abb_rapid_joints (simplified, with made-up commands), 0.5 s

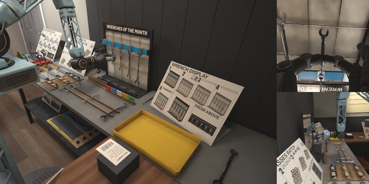R joints -18 58 -16 129 16 -91 -76, 770 -17 1064, 99 -12 -2, 12 99 0, 0, tips 0 -14 158, 30 95 176, 0 10 160, -30 96 176. Torso joints 653. Camera -171 -827 1437, 75 46 -48, 53 -84 3
MoveAbsJ [-17.6,58.2,-15.7,129.5,15.5,-91.4,-75.7], v10, fine, tool0;
g_MoveTo 0.3;
Set_thumb [0.0,-13.6,158.1];
Set_index [30.3,94.6,176.3];
Set_middle [0.0,10.0,160.3];
Set_ring [-30.3,96.1,176.2];
Set_torso [653.0];

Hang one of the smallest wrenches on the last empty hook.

g_MoveTo 11.7;
Set_thumb [0.0,-18.2,158.1];
Set_index [30.3,122.1,159.5];
Set_middle [0.0,15.6,160.2];
Set_ring [-30.3,122.4,158.8];
